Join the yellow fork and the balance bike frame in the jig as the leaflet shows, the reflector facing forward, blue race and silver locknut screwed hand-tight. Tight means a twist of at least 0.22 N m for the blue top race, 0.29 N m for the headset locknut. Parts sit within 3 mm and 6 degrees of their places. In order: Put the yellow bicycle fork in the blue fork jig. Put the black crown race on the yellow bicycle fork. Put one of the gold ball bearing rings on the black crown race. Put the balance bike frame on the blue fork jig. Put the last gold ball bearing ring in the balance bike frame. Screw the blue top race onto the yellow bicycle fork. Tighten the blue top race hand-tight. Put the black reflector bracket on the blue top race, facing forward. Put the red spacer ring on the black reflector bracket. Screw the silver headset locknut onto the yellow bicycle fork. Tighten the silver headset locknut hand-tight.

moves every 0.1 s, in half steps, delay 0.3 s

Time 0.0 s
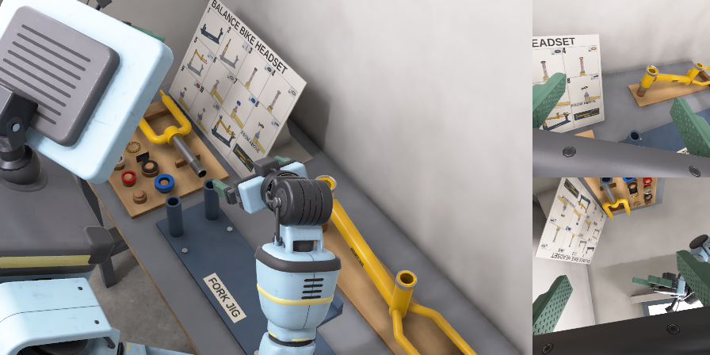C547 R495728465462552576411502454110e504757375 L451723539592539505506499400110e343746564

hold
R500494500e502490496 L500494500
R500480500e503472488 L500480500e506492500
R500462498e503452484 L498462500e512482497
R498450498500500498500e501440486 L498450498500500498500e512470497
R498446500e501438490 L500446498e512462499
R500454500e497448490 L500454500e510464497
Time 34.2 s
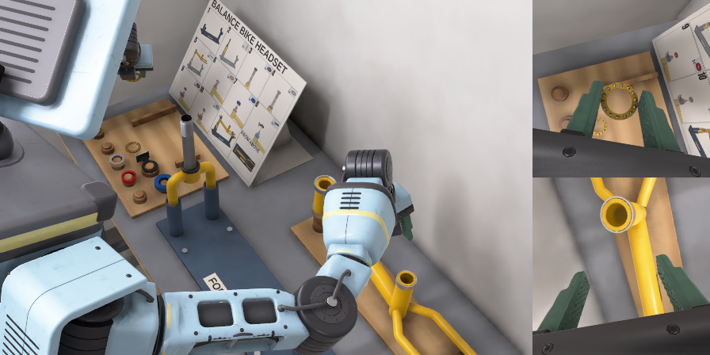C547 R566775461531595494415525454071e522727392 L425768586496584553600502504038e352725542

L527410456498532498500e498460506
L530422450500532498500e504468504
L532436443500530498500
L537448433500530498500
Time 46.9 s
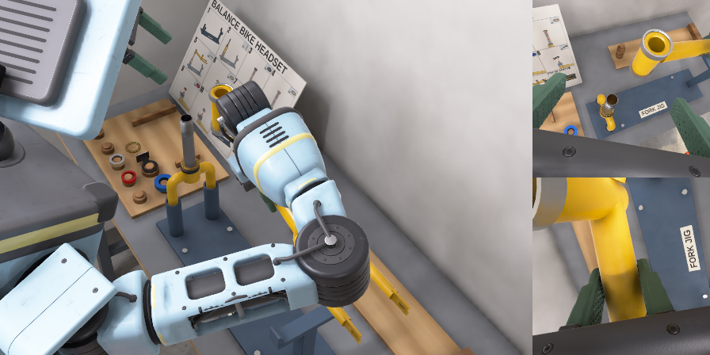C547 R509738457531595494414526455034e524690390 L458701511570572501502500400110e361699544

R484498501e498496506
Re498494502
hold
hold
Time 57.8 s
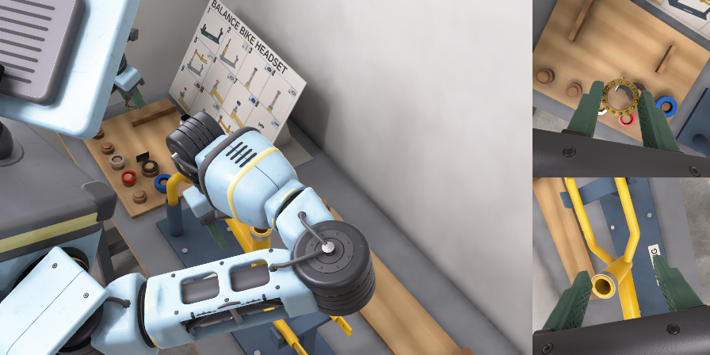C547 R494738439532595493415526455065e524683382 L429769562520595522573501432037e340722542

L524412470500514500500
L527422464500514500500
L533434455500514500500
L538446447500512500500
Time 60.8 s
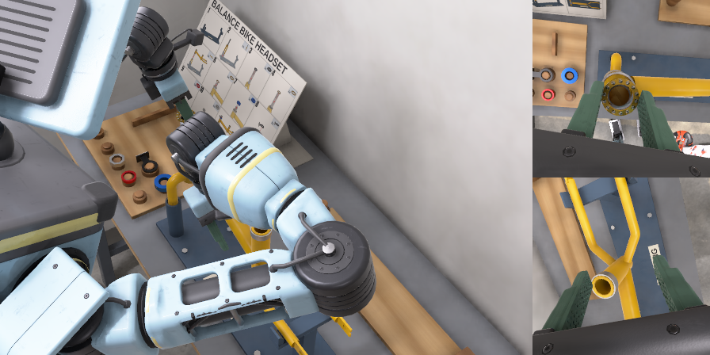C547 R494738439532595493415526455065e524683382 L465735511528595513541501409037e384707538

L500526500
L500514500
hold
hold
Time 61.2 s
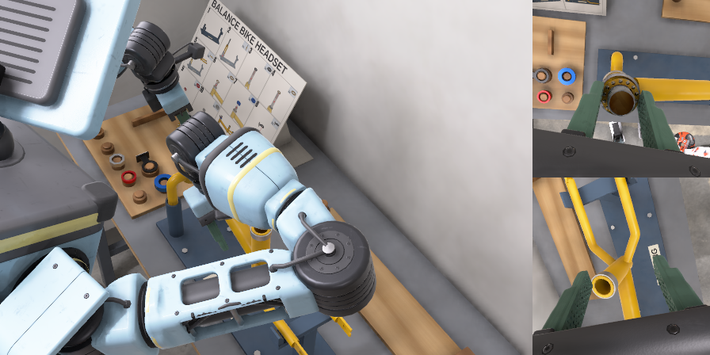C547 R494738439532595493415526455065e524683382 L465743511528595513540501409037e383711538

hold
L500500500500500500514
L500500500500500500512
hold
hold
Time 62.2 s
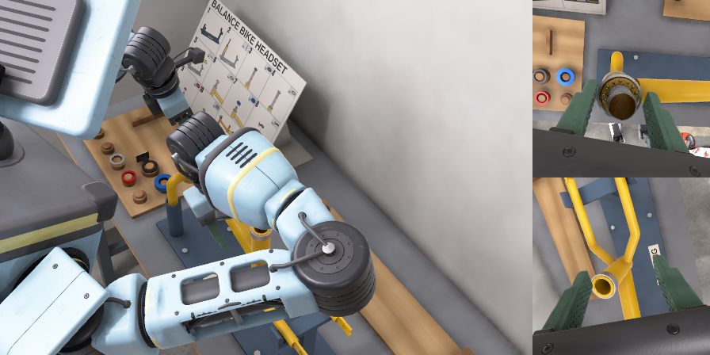C547 R494738439532595493415526455065e524683382 L465745511528595513540501409049e383712538

L474474532492488505504
L462516553492482505500
L455548564490476505500
L454566560488474507500
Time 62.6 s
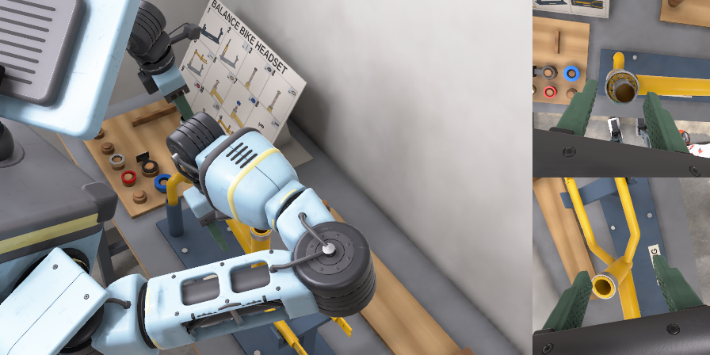C547 R494738438532595494415526455065e524683382 L463732513527596512543499410051e383706539

L462574549491474509500
L471586536491472509500
L478594526490472507500
L483598519492474507500e482538497
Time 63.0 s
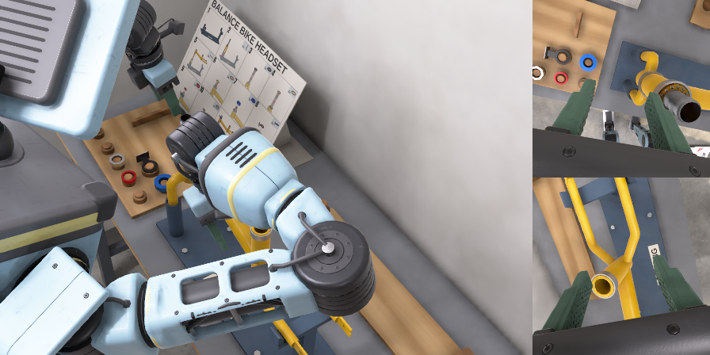C547 R494738439532595493415526455065e524683382 L453743526520598509559495419053e372711542

L487600515493474509500
L489602513493472509500
L489604513493474509500
L489604513493474509500
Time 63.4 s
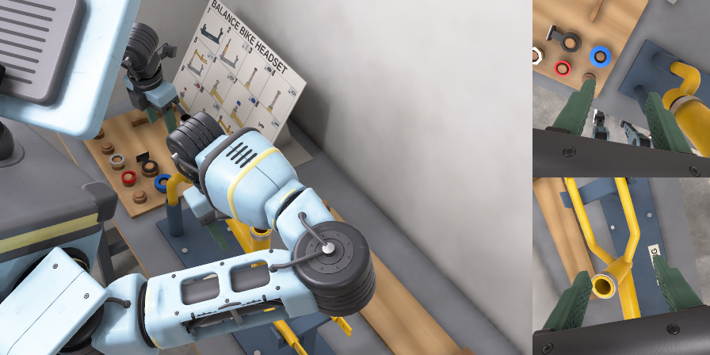C547 R494738439532595493415526455065e524683382 L448764531513599506575494434053e366720542

L489604513495472508500
L489602513495472508500
L489596511497476508500
L492558507498486504500
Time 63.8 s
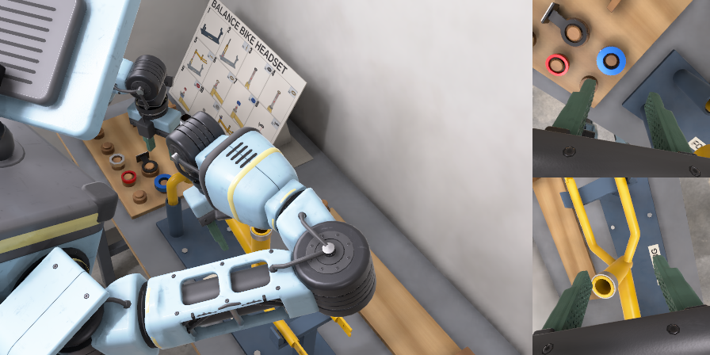C547 R494738439532595493415526455065e524683382 L446787534505600502587497451053e366730539

hold
L500498500
L500498500500500500500
L500504500
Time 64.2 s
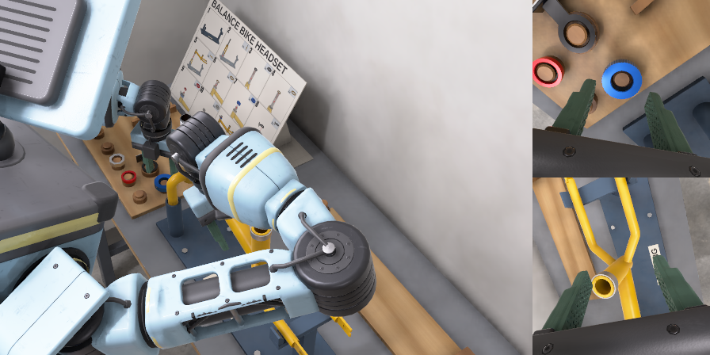C547 R494738439532595493415526455065e524683382 L444804536500600499593500464053e367738536

L502518502
L502534502
L502538502502500500500
L500532502
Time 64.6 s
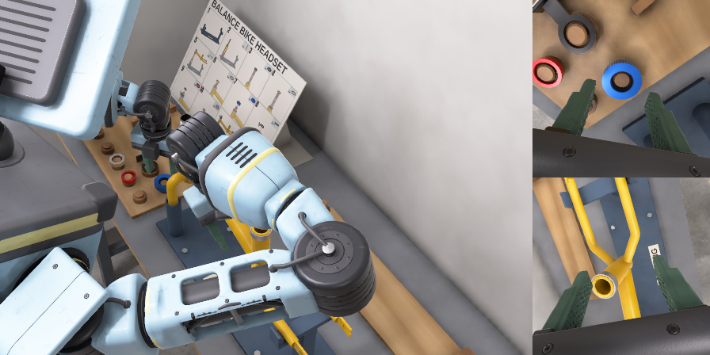C547 R494738439532595493415526455065e524683382 L444804536500600499593500464053e367738536

L500520500
L500508500
L500502500
hold
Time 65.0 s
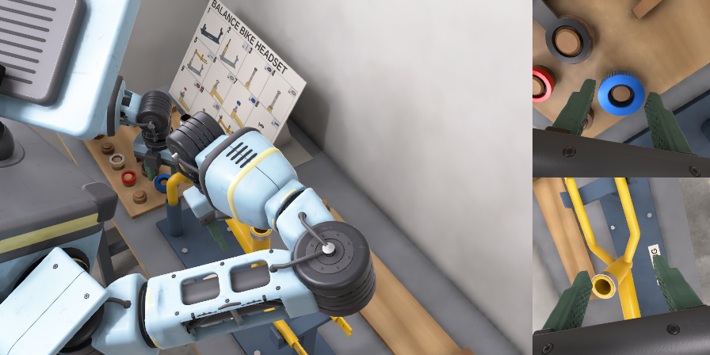C547 R494738439532595493415526455065e524683382 L444811536500600500593500464053e368741534

L500500500500500500460
L500500500500500500460
L500500500500500500460
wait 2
L500500500500500500460
L500500500500500500490
L500500500500500500490
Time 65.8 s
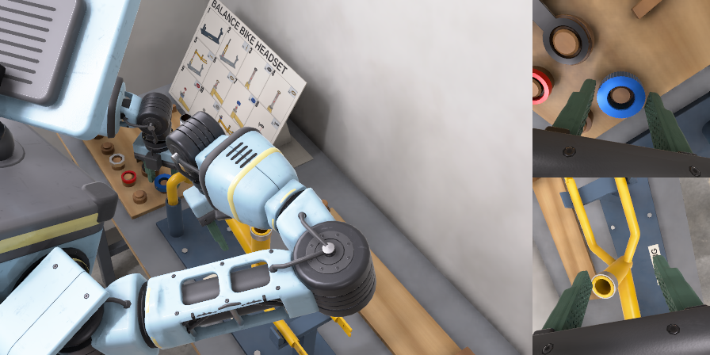C547 R494738439532595493415526455065e524683382 L444812536500600500593500464049e368742534

L500500500500500500490
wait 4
L500474500500498500500
L502446498500494500500
L506420494500486500500
L505404490498478500500e503460516
L507394491498474500500e505456516
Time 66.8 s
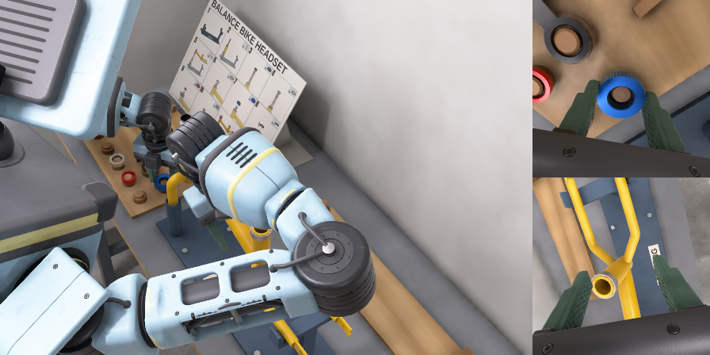C547 R494738439532595493415526455065e524683382 L444810536500600500594500465046e368741535

L507396489498474500500e509458513
L507398487500474502500
L507396489500474502500
L509394489498474500500
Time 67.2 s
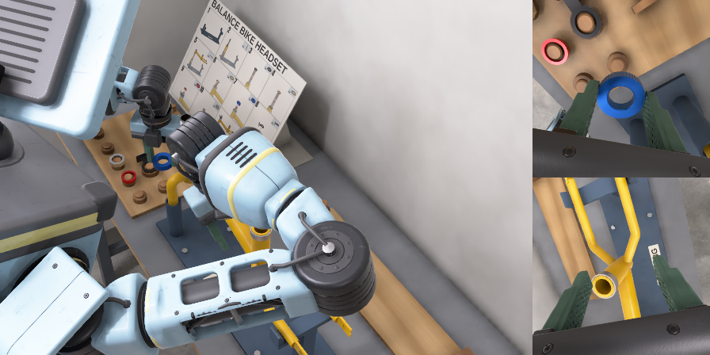C547 R494738439532595493415526455065e524683382 L445790535501600500598500480046e368733538

L509396487498472500500e517436511
L507396487500472500500e515414513
L507396489500474500500e515412507
L509398487498474500500e512406501
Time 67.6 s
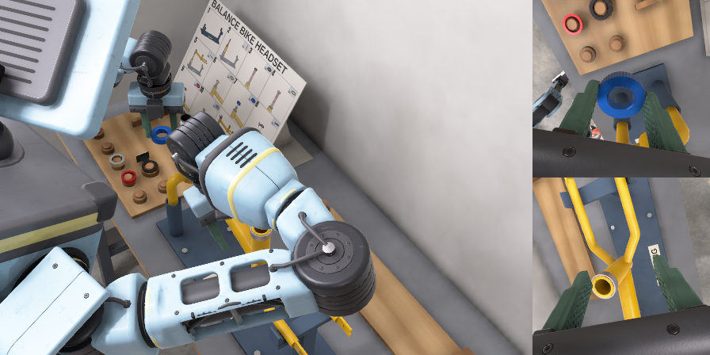C547 R494738439532595493415526455065e524683382 L447767532500600500600500500046e371724540

L511402485498474500500e512408497
Re500496498 L520420472498474500500e525420488
L531440458500474500500e539440481
L546462442500474500500
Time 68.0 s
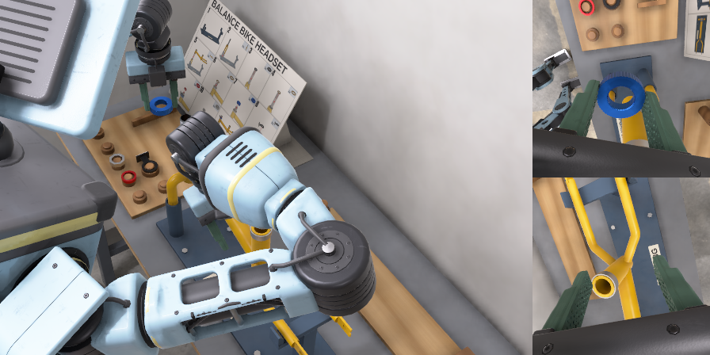C547 R494738439532595493415526455065e524683382 L449746530500600500598500518046e374704542

L553488432498474500500
L550502438500478500500
L537514455500484500500
L518520477
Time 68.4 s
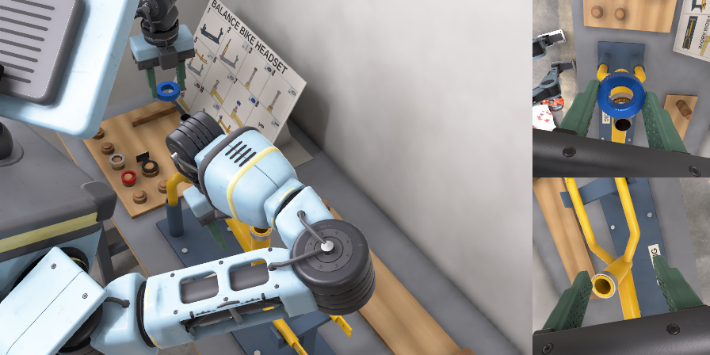C547 R494738439532595493415526455065e524682382 L456730521500600500591500540046e382691538

L504520494
L500512500
L500504500
hold
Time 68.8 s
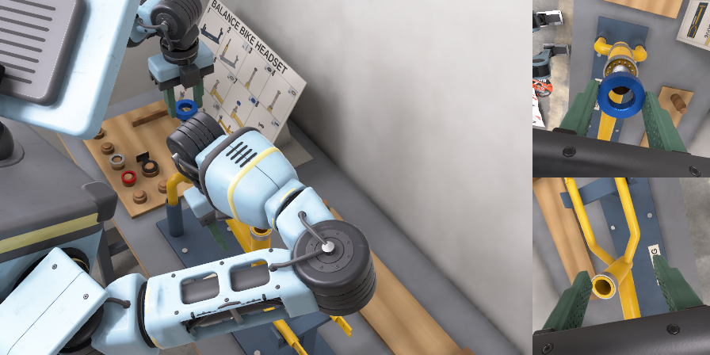C547 R494738439532595493415526455065e524682382 L464732511500600500586500551046e391691534

hold
hold
hold
hold
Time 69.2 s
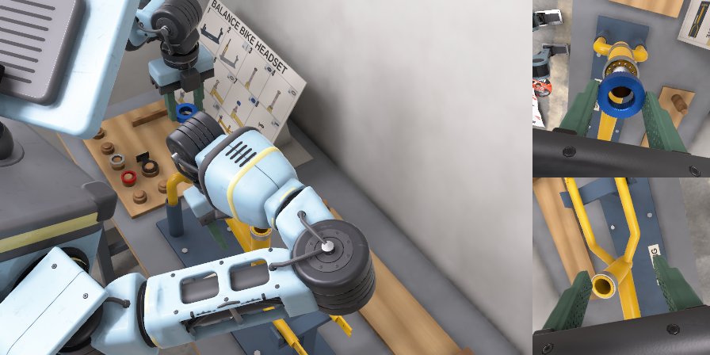C547 R494738439532595493415526455065e524682382 L464734511500600500586500551046e391692534

L498500500
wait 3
L502504500
L502508502
L500510502
L500514500
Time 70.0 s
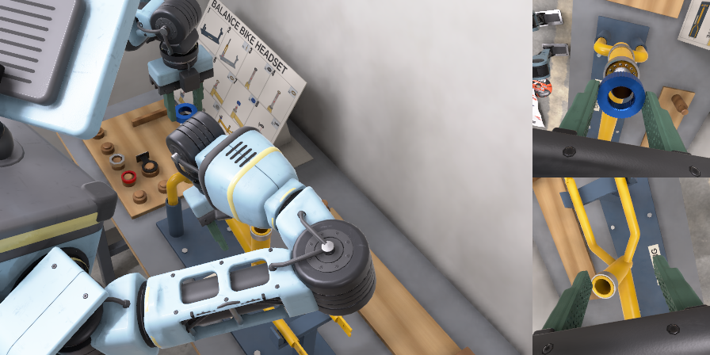C547 R494738439532595493415526455065e524682382 L464734511500600500586500551046e391692534

L500528500
L500540500
L500536500
L500522500
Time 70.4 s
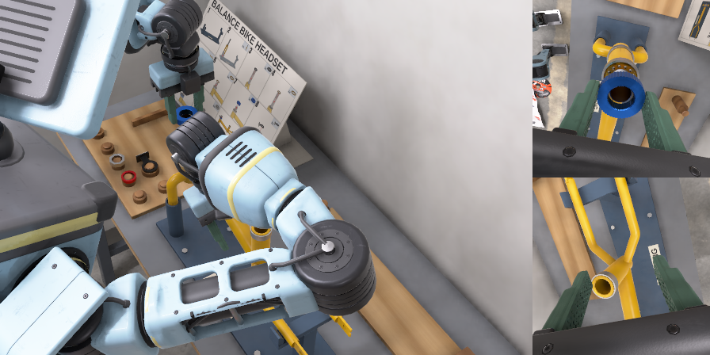C547 R494738439532595493415526455065e524682382 L464736511500600500586500551046e391694534

L500512500
hold
hold
L500506500502542500500
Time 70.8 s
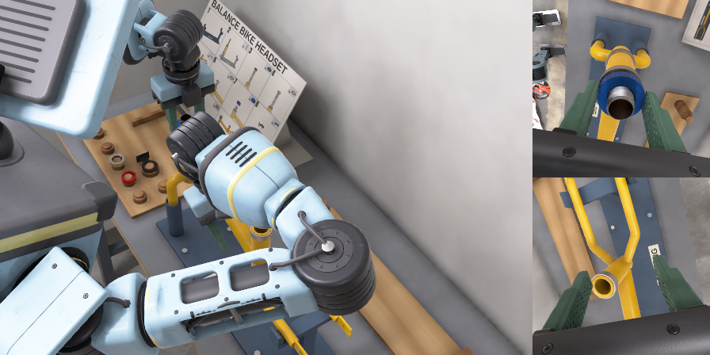C547 R494738439532595493415526455065e524682382 L464743511500600500586500551046e391697535

L500506500502584500500
L500506500502600500500
L500506500500602500500
L500504500500602500500
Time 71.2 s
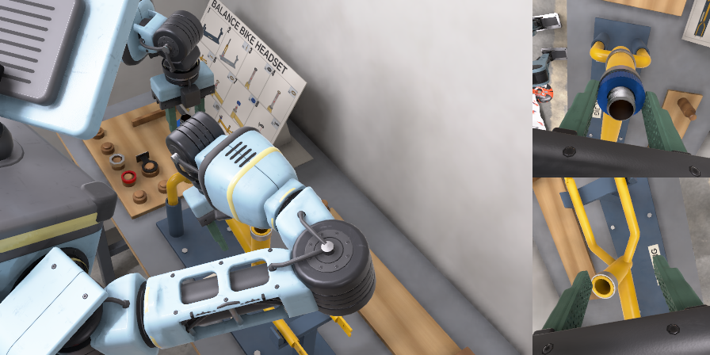C547 R494738439532595493415526455065e524682382 L464743511500600500592500540046e391697535

L500504500500602500500
L500504500500602500500
L500504500502602500500e500498500
L500504500502602498500
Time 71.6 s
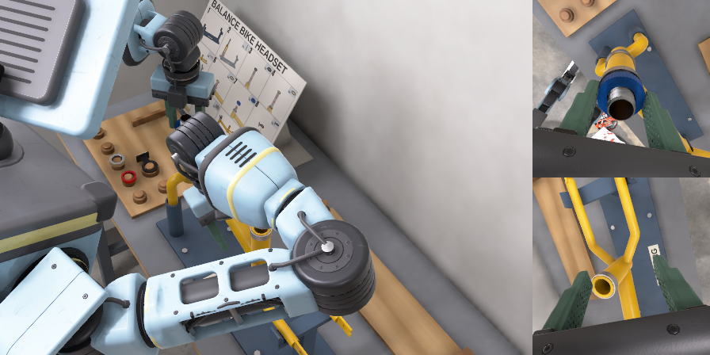C547 R494738439532595493415526455065e524682382 L464743511500600500594500465046e391698535

L498504502500602500500
L498504502502602500500
L498504500502600500500
L500504500502600500500
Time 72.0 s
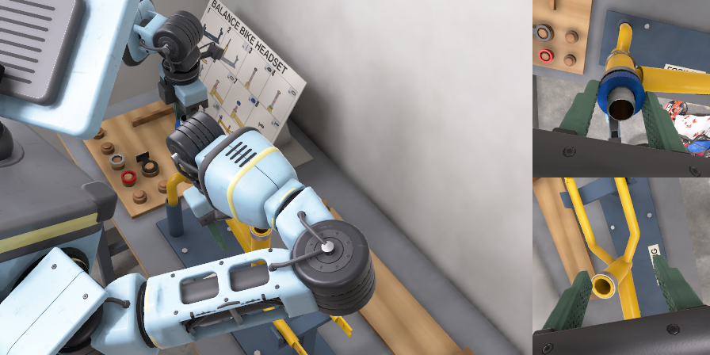C547 R494738439532595493415526455065e524682382 L464743511500600500543500410046e391699535

L500504502502602500500
L498504502502602500500
L498504502504602500500
L500502502504602500500
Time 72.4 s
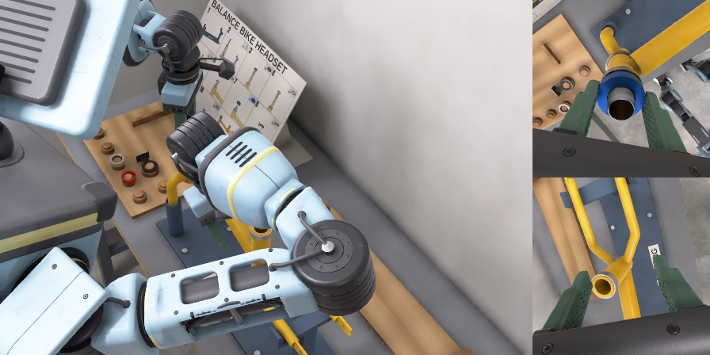C547 R494738439532595493415526455065e524682382 L464743511500600499468499405046e391700535

L500502502502602500500
L500502502502602500500
L500502502502602500500
L500502500500600500500e500496500
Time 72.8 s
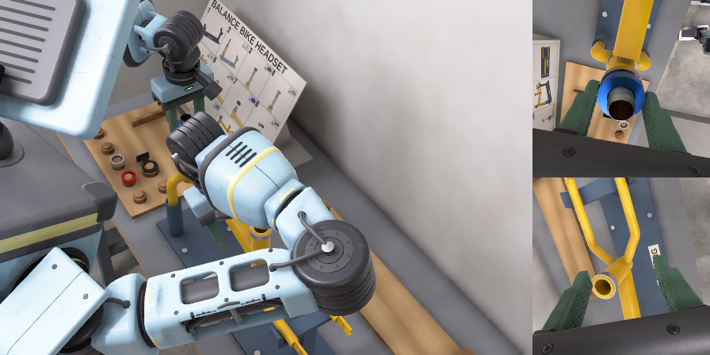C547 R494738439532595493415526455065e524682382 L464743511499600500411499454046e391700535

L500502500500600500500
L500502502502600500500
L500502502502600500500
L502502502500600500500
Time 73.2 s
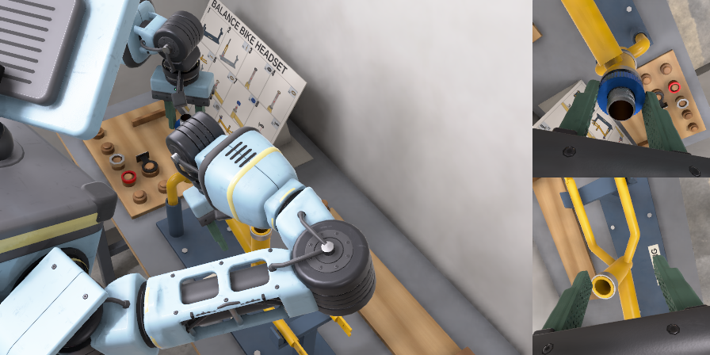C547 R494738439532595493415526455065e524682382 L464744511499600500405499530046e391700535

L502502500502600500500
L502502500502600500500
L502500502502594500500
L500500502502558500500
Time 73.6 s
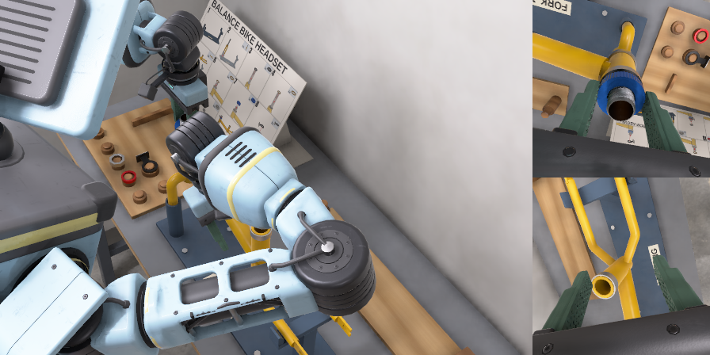C547 R494738439532595493415526455065e524682382 L464744511500600500444500583046e391701535

L500500502500520500500
hold
hold
L500502500502496500515
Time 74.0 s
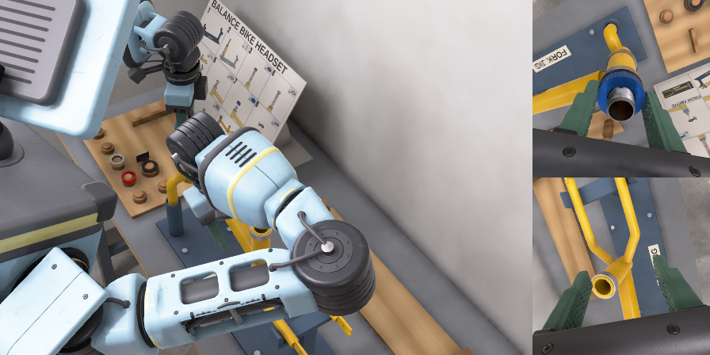C547 R494738439532595493415526455065e524682382 L464744511499600500513500599046e391701535

L500502500502486500508
L502500500500450500500
L502500500498414500500
L500500500498398500500e500492500
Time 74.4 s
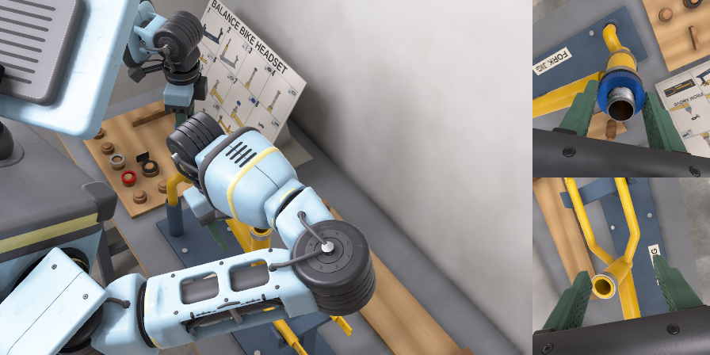C547 R494738439532595493415526455065e524682382 L464744511499600500514500599052e391701535

L500500500500394500500
L498498500500394500500
L500500498498394500500
L500500500498394500500
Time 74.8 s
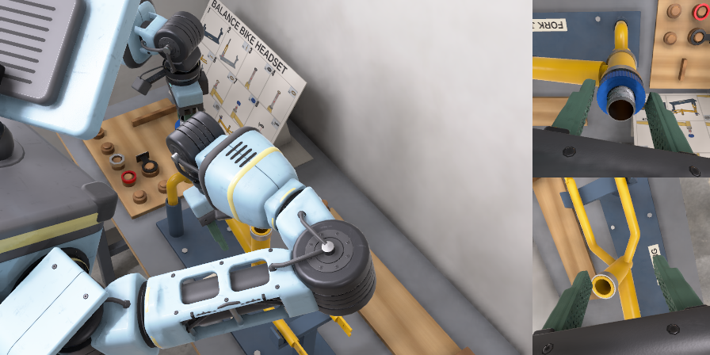C547 R494738439532595493415526455065e524682382 L464744511499600500459500591054e391701535

L500500500500394500500
L500500500500394500500
L500500500498394500500
L500500500498394500500
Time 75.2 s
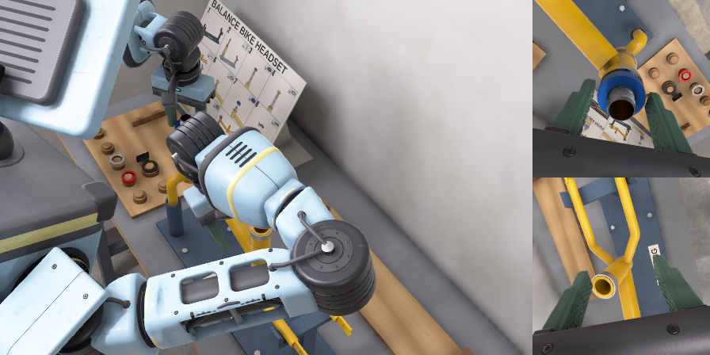C547 R494738439532595493415526455065e524682382 L464744511499600500405499533054e391700535

L500500500500394500500
L500500500500394500500
L500500500500394500500e498492500
L500500500498396500500
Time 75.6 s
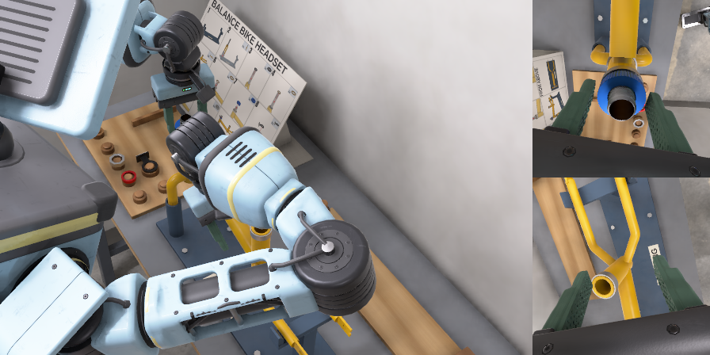C547 R494738439532595493415526455065e524682382 L464744511499600500412499453054e391700535

L500500500498394500500
L500502500500394500500
L500500500500394500500
L500500500500394500500
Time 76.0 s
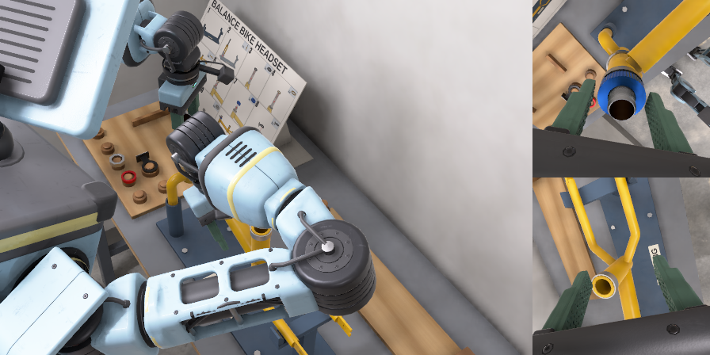C547 R494738439532595494415526455065e524682382 L464743511500600500473500404054e391699535

L500500500498394500500
L500500500498394500500
L500500500500394500500e498490500
L500500500500394500500
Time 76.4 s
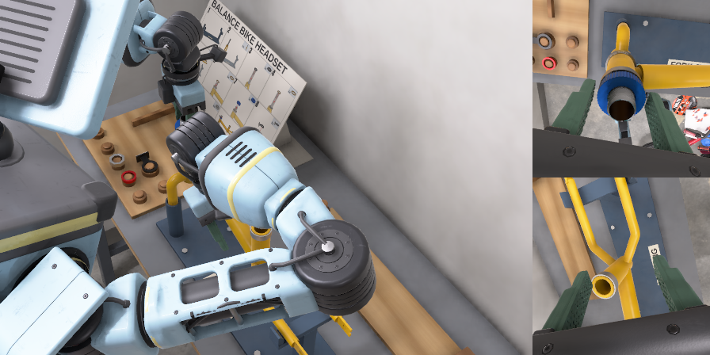C547 R494738439532595493415526455065e524682382 L464744511500600500551500414054e391699535

L500500500498394500500
L500500500498394500500
L500500500498394500500
L500500500500394500500
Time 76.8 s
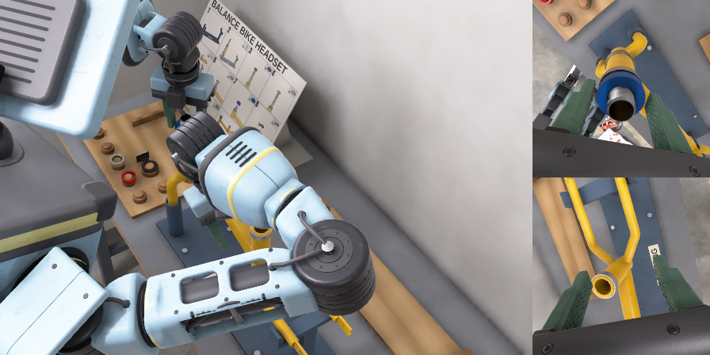C547 R494738439532595493415526455065e524682382 L464744511500600500598500478054e391698535

L500500500500402502460
L500500500498436500460
L500500500498482500460
L500500500500538500490
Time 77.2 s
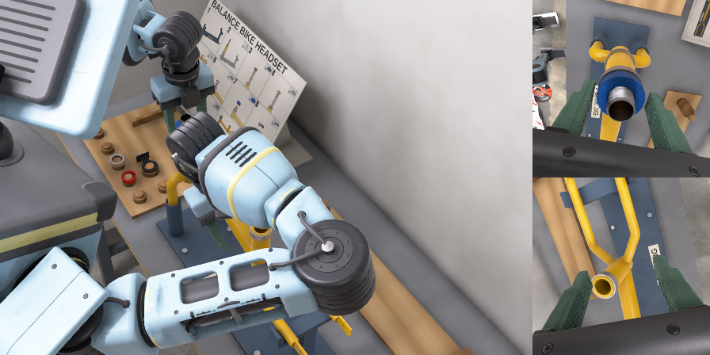C547 R494738439532595493415526455065e524682382 L464744511500600501583499556054e390697535

L500500500502586500490
L500500500502604500490
L500500500502608500500
L500500500502608500500e500498500
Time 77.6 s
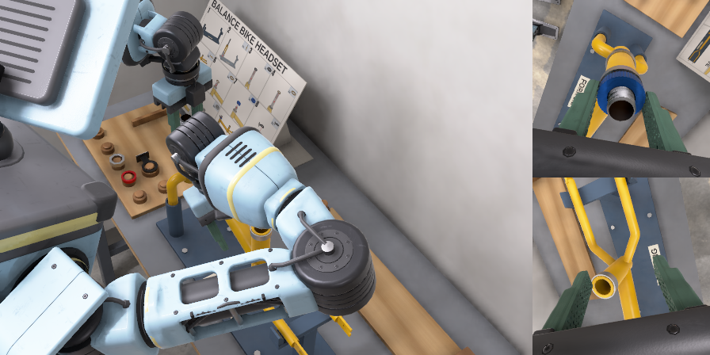C547 R494738439532595493415526455065e524682382 L464744511500600500573500568046e391697535

L500500500502608500500
L500500500500608500500
L500500500500606500500
L500500500502608500500
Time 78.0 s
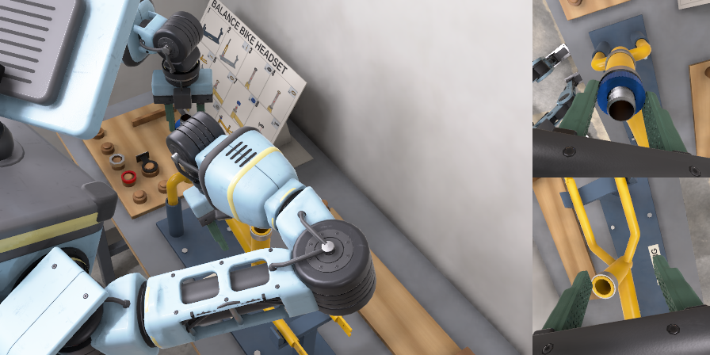C547 R494738439532595493415526455065e524682382 L464744511500600500600500504046e391698535

L500500500502608500500
L500500502502606500500
L500500502502608500500
L500500502502608500500
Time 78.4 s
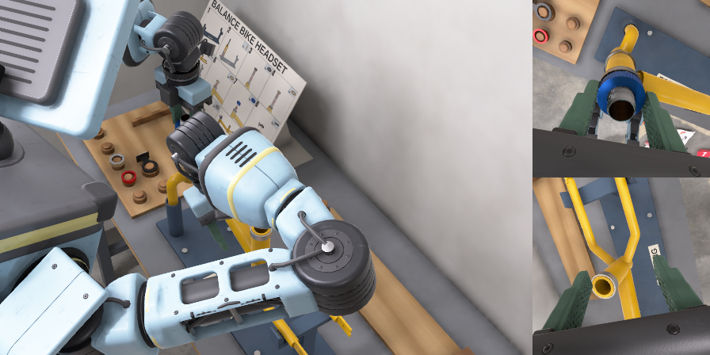C547 R494738439532595493415526455065e524682382 L464744511500600500563500422046e391699535

L500500502502608498500
L500500502502608498500e500496500
L500500502502606500500
L500502500504606498500
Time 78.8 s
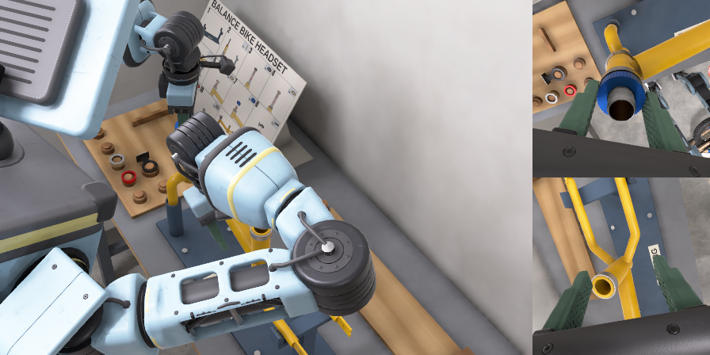C547 R494738439532595494415526455065e524682382 L464744511499600499486499401046e391700535

L500502500502608498500
L500500502502608498500
L500500502502608498500
L500500500502608498500
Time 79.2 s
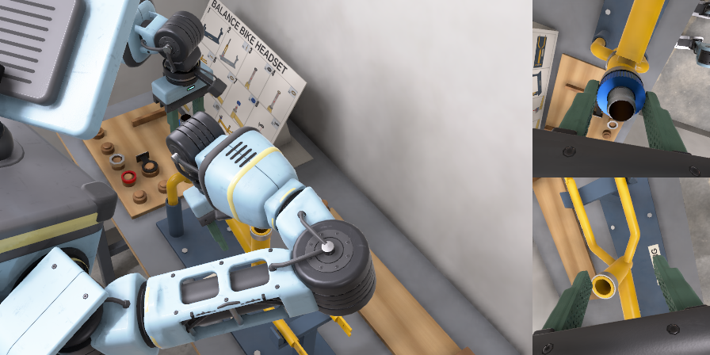C547 R494738439532595494415526455065e524682382 L464744511499600499424499435046e391700535

L500500500502608498500
L500500500502606500500
L500500500500606500500
L500500500500608500500
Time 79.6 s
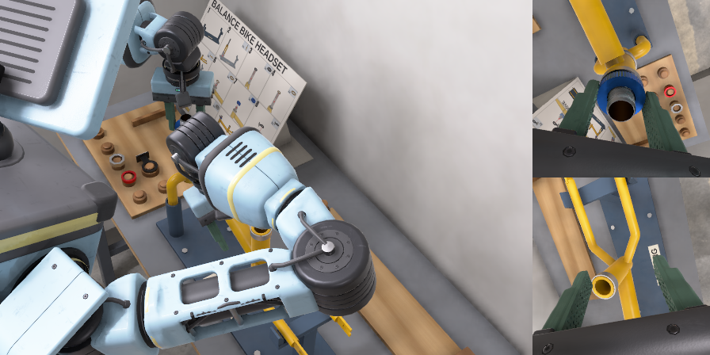C547 R494738439532595493415526455065e524682382 L464744511499600500401499512046e391701535

L500500500502608500500
L500502500502608500500e500494500
L500502502502600500500
L500500502502562500500
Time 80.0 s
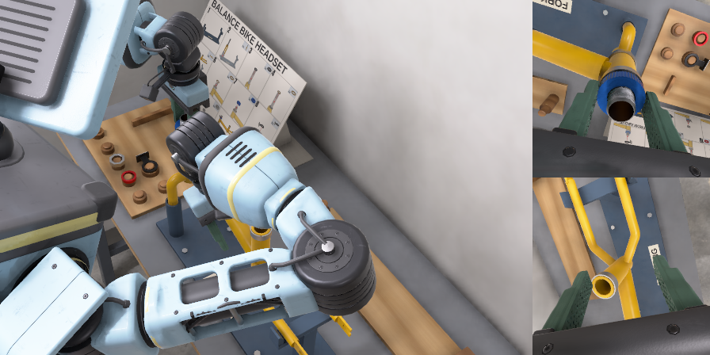C547 R494738439532595493415526455065e524682382 L464744511499600500450500587046e391701535

hold
hold
hold
L500500502502498500514
